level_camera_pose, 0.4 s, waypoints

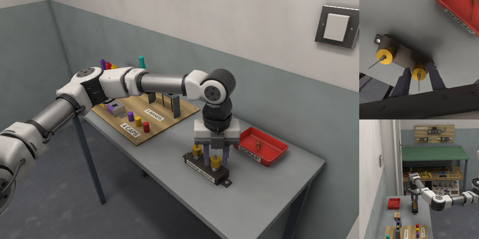R 70 507 530, 0 100 -1, 100 0 -7, 37. Base. Camera 566, -3 57 82, 100 5 0
R518627382500600499600500493037 B500500500

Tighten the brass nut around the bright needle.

R518627382500600499564501577037
